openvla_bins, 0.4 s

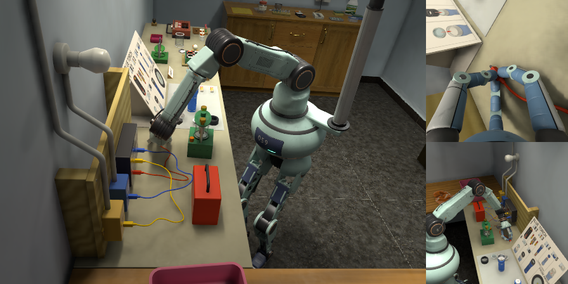R -230 -21 1460, -21 12 97, 7 99 -10, 6, tips 0 -8 142, 12 3 144, -12 3 144. Base. Camera 874, 10 -81 -59

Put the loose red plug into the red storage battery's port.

129 120 122 128 128 128 0 128 128 128 128 128 128 128 128 128 128 128 128
